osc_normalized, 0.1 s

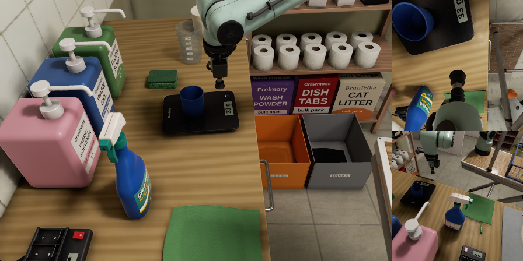R 377 616 1071, 0 0 -100, 23 -97 0, 40. Camera -233 498 1560, 67 21 -72, 22 -97 -7

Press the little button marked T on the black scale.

[0.128, 0.017, -0.074, 0.002, 0.000, 0.025, -1.00]
